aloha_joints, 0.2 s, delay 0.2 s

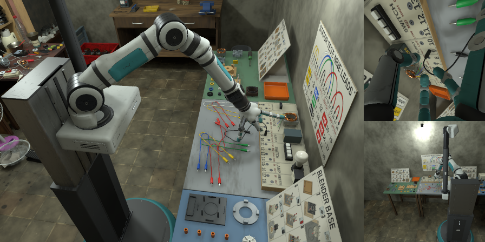R joints -30 58 89 -73 5 -6, 684 332 130, 49 18 -85, -30 95 3, 36, tips 0 -26 147, 113 -37 129, 15 21 147, -15 21 147, -112 -36 130. Torso joints 840. Base. Camera 571 -670 1017, -19 73 -66, 98 19 -7
[-0.518, 1.008, 1.556, -1.271, 0.091, -0.098, 0.23, 0.000, -0.026, 0.147, 0.113, -0.037, 0.129, 0.015, 0.021, 0.147, -0.015, 0.021, 0.147, -0.112, -0.036, 0.130, 0.840, 0.000, 0.000, 0.000]

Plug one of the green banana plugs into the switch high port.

[-0.551, 1.009, 1.537, -1.016, 0.217, -0.573, 0.23, 0.000, -0.027, 0.147, 0.113, -0.036, 0.129, 0.016, 0.022, 0.147, -0.015, 0.021, 0.147, -0.114, -0.037, 0.128, 0.840, 0.000, 0.000, 0.000]
